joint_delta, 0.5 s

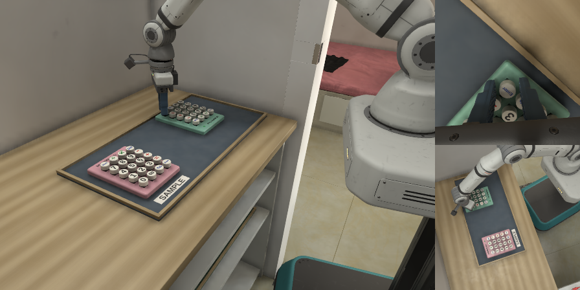R joints 9 57 81 1 43 137, 682 -92 48, -1 0 -100, 55 -83 -1, 28. Torso joints 540. Base. Camera 278 765 482, 22 -83 -51, -96 -28 4

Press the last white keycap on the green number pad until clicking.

R503485510500505498500
